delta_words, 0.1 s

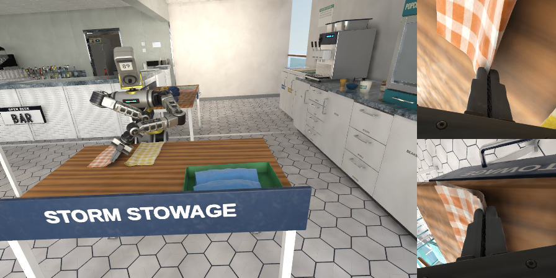R -564 542 1385, -64 77 1, 77 64 -1, 2. L -569 542 1107, -63 75 -20, 77 64 -1, 2. Base. Camera 1377, -2 38 93, 100 6 0

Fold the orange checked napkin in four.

R right 5 down 3 away 1 tipaway 0 close 2 L right 6 down 3 tipaway 0 close 1 B500500500
